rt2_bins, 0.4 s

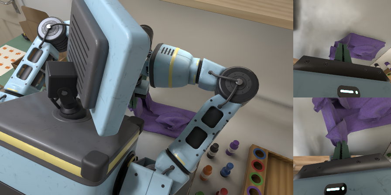R 343 -66 151, -1 0 -100, 14 -99 0, 3. L 478 -49 155, 0 0 -100, 12 -99 1, 3. Base. Camera -100 -296 743, 62 25 -74, 39 -92 2

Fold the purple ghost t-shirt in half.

0 132 99 143 128 128 128 255 132 97 144 128 128 128 255 128 128 128
